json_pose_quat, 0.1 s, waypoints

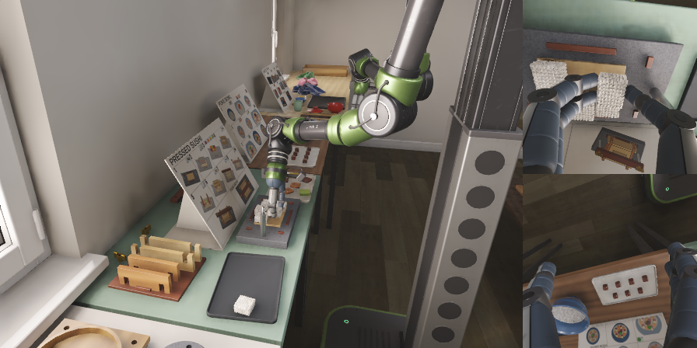R 195 -543 1009, 0 0 -100, 16 99 0, 126, tips 0 -75 146, 12 74 147, -12 74 147. L 406 90 865, 0 1 -100, -2 100 1, 28, tips 0 24 144, 12 -20 146, -12 -21 146. Base. Camera 198 1061 1428, 23 -88 -41, -97 -25 0
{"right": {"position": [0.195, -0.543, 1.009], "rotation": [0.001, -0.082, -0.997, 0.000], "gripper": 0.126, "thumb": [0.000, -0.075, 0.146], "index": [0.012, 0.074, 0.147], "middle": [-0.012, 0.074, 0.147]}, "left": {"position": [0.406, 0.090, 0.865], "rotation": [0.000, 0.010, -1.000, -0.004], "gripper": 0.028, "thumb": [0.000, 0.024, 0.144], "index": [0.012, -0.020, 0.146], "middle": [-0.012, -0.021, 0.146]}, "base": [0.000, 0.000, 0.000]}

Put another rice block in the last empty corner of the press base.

{"right": {"rotation": [-0.002, -0.082, -0.997, 0.000]}, "left": {"position": [0.406, 0.091, 0.855], "gripper": 0.014, "thumb": [0.000, 0.019, 0.143], "index": [0.012, -0.015, 0.145], "middle": [-0.012, -0.016, 0.145]}, "base": [0.000, -0.001, -0.001]}
